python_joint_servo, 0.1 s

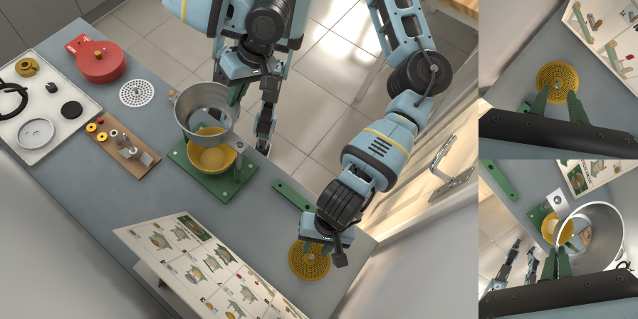R joints 116 -7 -98 86 -89 94 43, 410 79 264, 24 -21 -95, 71 -62 32, 5. L joints 82 39 -83 61 71 -66 33, 621 364 68, 25 5 -97, 15 -99 -1, 35. Torso joints 502. Base. Camera 832 217 884, -42 -11 -90, -32 95 3
right.servo_j([2.017, -0.121, -1.716, 1.504, -1.548, 1.638, 0.744])
right.gripper.move(0.005)
left.servo_j([1.432, 0.684, -1.445, 1.066, 1.234, -1.154, 0.577])
left.gripper.move(0.035)
torso.move(0.502)
base.move(0.000, 0.000, 0.000)

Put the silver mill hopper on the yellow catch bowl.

right.servo_j([2.011, -0.124, -1.725, 1.508, -1.558, 1.633, 0.753])
right.gripper.move(0.000)
